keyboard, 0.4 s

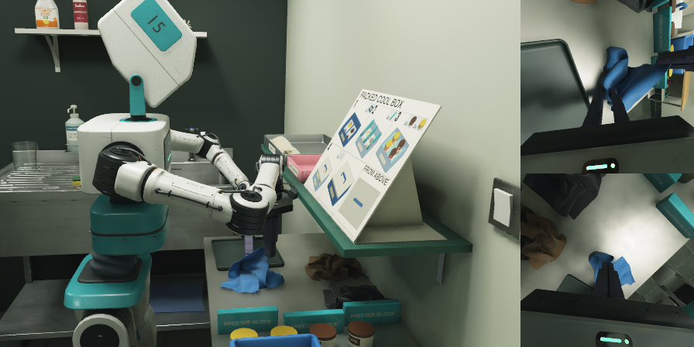R 37 558 1324, 1 100 0, -79 0 -62, 2. L -25 643 1412, 3 74 -67, 4 -67 -74, 19. Base. Camera 673, 0 24 97, 100 -1 0

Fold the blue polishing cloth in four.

R> a23 r1 s9 k2 q7 l2 x2 L> a4 r31 w14 i4 q1 z17
